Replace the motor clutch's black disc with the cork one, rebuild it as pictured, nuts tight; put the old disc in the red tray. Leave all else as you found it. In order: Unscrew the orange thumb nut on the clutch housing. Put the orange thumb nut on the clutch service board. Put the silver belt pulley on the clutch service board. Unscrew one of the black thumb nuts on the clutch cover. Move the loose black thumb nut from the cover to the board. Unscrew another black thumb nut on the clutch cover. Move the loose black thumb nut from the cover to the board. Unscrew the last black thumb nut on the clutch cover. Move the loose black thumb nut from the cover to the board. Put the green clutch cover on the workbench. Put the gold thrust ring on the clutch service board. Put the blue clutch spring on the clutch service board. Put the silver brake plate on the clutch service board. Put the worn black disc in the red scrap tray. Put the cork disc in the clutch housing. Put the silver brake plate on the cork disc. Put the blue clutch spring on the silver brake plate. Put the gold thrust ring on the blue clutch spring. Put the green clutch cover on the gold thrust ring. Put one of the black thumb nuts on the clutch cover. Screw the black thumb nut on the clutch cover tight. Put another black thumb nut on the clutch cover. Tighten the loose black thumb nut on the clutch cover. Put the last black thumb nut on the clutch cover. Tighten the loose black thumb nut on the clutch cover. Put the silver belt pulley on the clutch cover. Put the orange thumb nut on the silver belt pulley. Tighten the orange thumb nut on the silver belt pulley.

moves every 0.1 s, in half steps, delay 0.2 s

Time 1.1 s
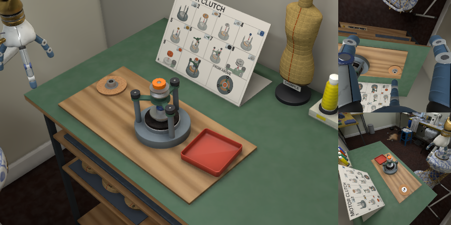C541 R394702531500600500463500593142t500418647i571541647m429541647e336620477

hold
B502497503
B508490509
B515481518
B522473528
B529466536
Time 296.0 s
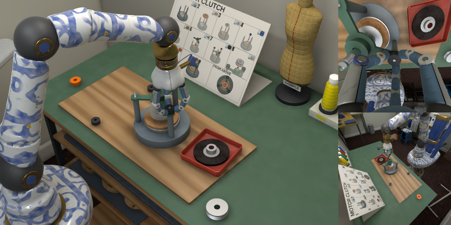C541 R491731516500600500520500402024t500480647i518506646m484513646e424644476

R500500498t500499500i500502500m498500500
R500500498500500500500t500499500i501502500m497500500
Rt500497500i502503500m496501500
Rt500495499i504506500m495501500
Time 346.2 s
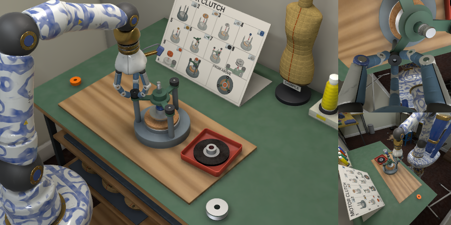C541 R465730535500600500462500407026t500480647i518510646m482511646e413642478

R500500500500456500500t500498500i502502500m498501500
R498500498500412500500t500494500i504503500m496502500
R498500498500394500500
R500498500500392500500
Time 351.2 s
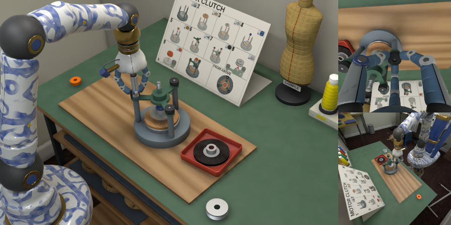C541 R465730535500600500501500600024t500480646i517510646m483511647e417642475

R498498500500608500500
R500498500502610500500
R500500500502608500500
R500500500500608502500
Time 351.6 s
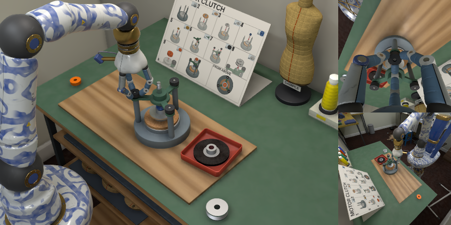C541 R465730535500600500575500567024t500480646i517510646m483511647e416642475

R500498500500608502500
R498498500500608500500
R498500498500608500500
R500500500500610500500
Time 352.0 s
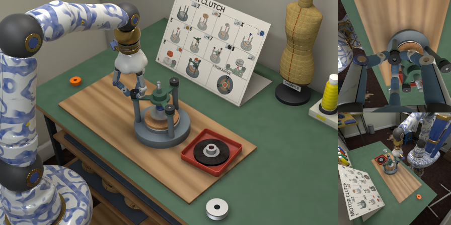C541 R465730535500600500598500480024t500480646i517510646m484511647e415642476

R500498500500608500500
R500498500500608500500t500510496m512490493
R500500500500608500500
R500500500500608500500
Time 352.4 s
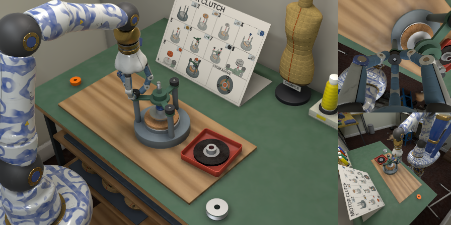C541 R465730535500600500559500420024t500480646i517510646m484511647e414642477

R500500500500608500500t500505498i494497497m506495497
R500500500500608500500t500501500i500500501m500501500
R500500500500584500500t500499500i501501500m499501500
Rt500499500i501501500m499501500
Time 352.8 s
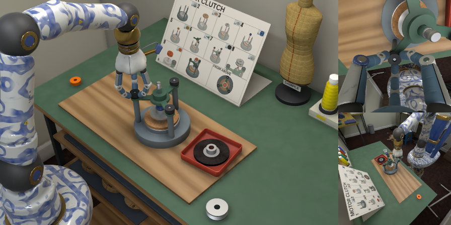C541 R465730535500600500471500404025t500479647i518510646m483511647e413642478

R500500498500482500500t500498499i502501499m498500499
R500500498500432500500t500497500i502502500m498501500
R500500500500402500500t500494500i505503500m495502500
R500498500500392498500i503502500
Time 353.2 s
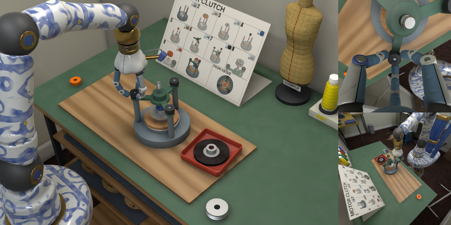C541 R465730535500600500469500405029t500477647i519511646m481512647e413642478

R500498500500392498500t500498500
R500500500500392500500
R500500500500392500500
R500500500500392500500
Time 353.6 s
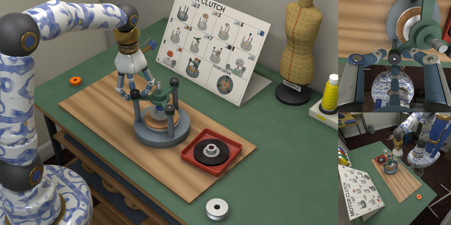C541 R465730535501600500549500413038t500473647i523513646m477514647e414642477

R500498500500392500500
R500500500500392500500
R500500500500392500500
R500500500500392500500
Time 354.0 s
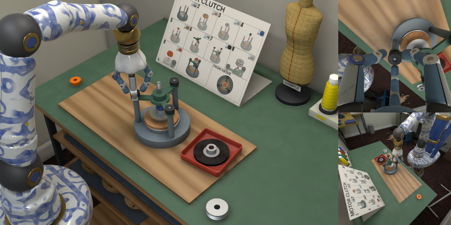C541 R465730535500600500599500487038t500473647i523513646m477514647e415642476

R500500500500392500500
R500500500500392500500
R500498500500392500500
R500498500500392500500
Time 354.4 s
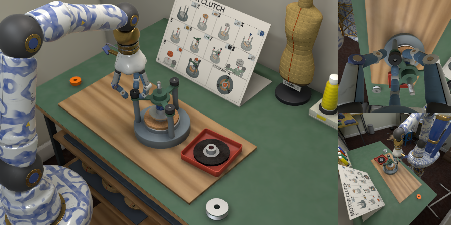C541 R465730535500600500576500565038t500473647i523513646m477514647e416642475

R500500500500392498500
R500500500500392498500
R500500500500392500500
R500500500500392500500
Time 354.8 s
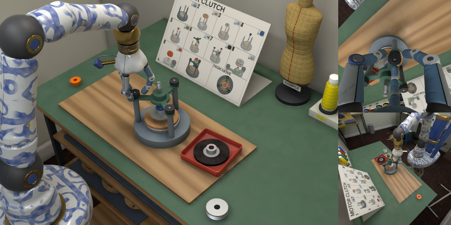C541 R465730535500600500514500599038t500473647i523513646m477514647e417642474

R500500498500394500500
R500498500500392498500
R500500500500392498500
R500500500498392500500
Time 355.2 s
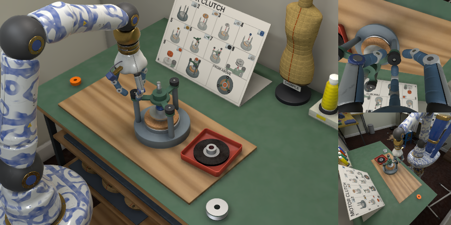C541 R465730535500600500437500577038t500473647i523513646m477514647e418642474

R500500500498392500500
R500500500500392500500
R500500498502392500500t500505500i497498501m505497500
R500500500500392500500
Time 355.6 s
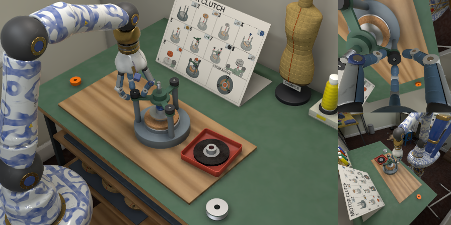C541 R465730535500600500400500505038t500473647i523513646m477514647e419642473

R500498500500416498500t500506500i496498501m505497500
R500500500500462500500t500506500i495497500m505496500
R500500498500492500500t500506500i495497500m505497500
R500500500t500500499i495497499m501499499
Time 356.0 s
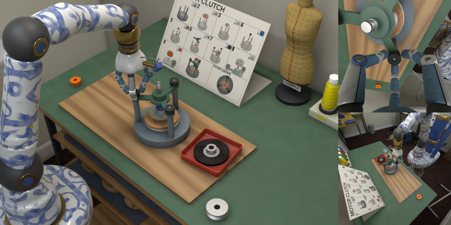C541 R465730535500600500419500441028t500478647i520512647m481511647e420642472

Rt500504498m505497497
Rt500508496i492495496m509494495
Rt500510496i491495495m511494495
R500500500500524500500m511494495
